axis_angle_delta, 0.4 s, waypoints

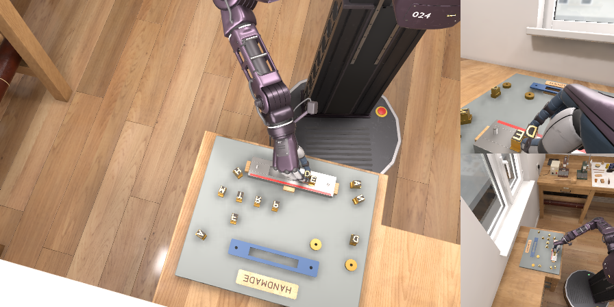R 406 -249 76, 28 56 -78, 96 -24 16, 7, tips 13 23 105, 13 49 106, 6 38 53, -8 36 47, -18 35 43. Base. Camera 722 -423 1071, -35 0 -94, -2 100 0

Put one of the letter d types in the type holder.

position: 0.0 0.0 -1.0; rotation: 0.07 -0.80 -0.60 0.2; gripper: 0.0; thumb: 0.1 1.4 -0.4; index: 0.2 -1.4 -0.5; middle: 0.0 0.0 0.0; ring: 0.0 0.0 0.1; little: 0.0 0.0 0.0
base: 0.0 0.0 0.0
